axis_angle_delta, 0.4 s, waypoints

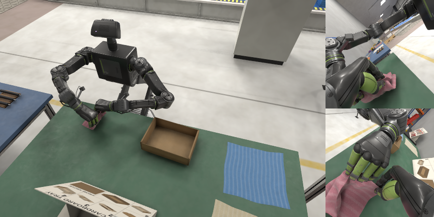R 522 115 71, 0 -6 -100, -3 100 -6, 0, tips 15 35 125, 21 50 125, 6 50 126, -12 47 122, -28 49 109. L 428 102 74, 1 -48 -87, -2 87 -48, 0, tips 15 -33 124, 21 -47 125, 4 -47 125, -13 -47 122, -28 -49 109. Base. Camera 1098 788 1014, -63 -25 -73, -35 94 -2

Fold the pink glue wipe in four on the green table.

right position: -0.1 1.9 -1.9; rotation: 0.29 -0.96 -0.05 0.1; thumb: 0.6 4.3 -2.5; index: -0.4 -2.5 -1.4; middle: -0.1 -1.2 -0.7; ring: 0.0 0.0 0.0; little: 0.0 0.1 0.0
left position: -0.1 2.1 -2.0; rotation: 1.00 0.01 -0.07 2.3; thumb: 0.6 -4.0 -2.1; index: -0.3 2.2 -1.2; middle: 0.1 1.2 -0.7; ring: 0.0 0.0 0.0; little: 0.0 0.0 0.0
base: 0.0 0.0 0.0
